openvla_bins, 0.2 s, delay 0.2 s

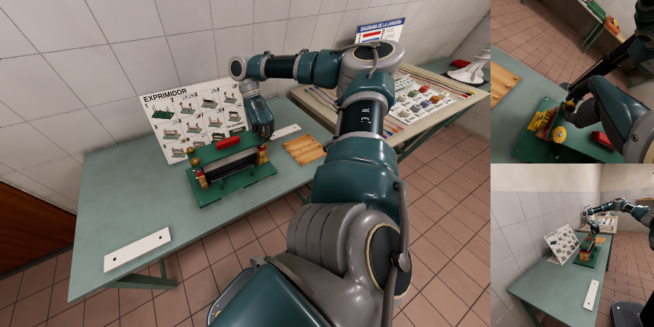R 67 -109 601, 6 60 80, 46 69 -55, 19, tips 14 28 125, 24 62 126, 6 61 125, -10 43 56, -22 42 51. Base. Head -43 52. Camera 604, 0 -62 -79

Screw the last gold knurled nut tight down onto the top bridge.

128 128 129 128 172 184 10 128 128 128 128 128 128 128 128 128 128 128 128 128 128 128 128 128 128 128 128
